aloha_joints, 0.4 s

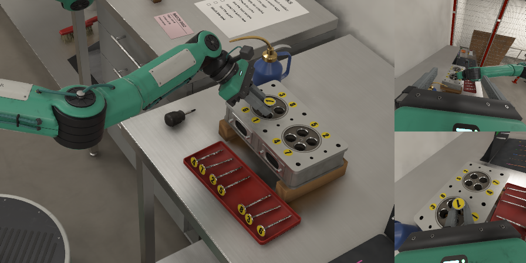R joints 82 0 -93 60 -147 69 -99, 831 59 125, 77 -11 -62, -14 -99 0, 14. L joints 31 40 8 121 -100 68 -11, 594 294 381, 71 -68 -16, -69 -72 -1, 110. Torso joints 661. Camera 784 -1118 1150, -7 72 -69, 99 12 3
[0.545, 0.690, 0.143, 2.106, -1.752, 1.192, -0.195, 1.00, 1.425, -0.002, -1.618, 1.039, -2.568, 1.200, -1.723, 0.13, 0.661]

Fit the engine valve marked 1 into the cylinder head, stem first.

[0.545, 0.690, 0.143, 2.106, -1.751, 1.192, -0.195, 1.00, 1.425, -0.003, -1.610, 1.037, -2.541, 1.208, -1.741, 0.18, 0.661]
